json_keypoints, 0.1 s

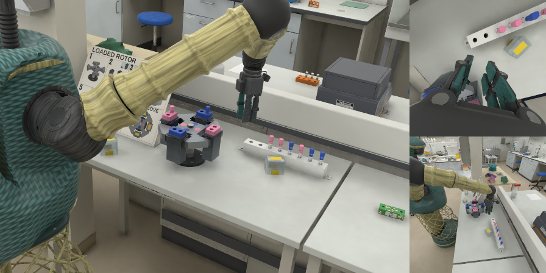R 766 -229 170, -1 0 -100, -44 -90 0, 30. Base. Camera -518 -1110 881, 68 56 -46, 66 -74 7
{"arm": {"points": [766.5, -229.5, 290.0, 776.6, -206.7, 170.0, 754.7, -251.4, 170.0]}, "base": [0.0, 0.0, 0.000]}

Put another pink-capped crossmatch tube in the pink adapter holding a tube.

{"arm": {"points": [796.7, -262.2, 266.6, 809.9, -241.9, 146.5, 783.1, -283.9, 146.7]}, "base": [-0.2, 0.0, 0.000]}
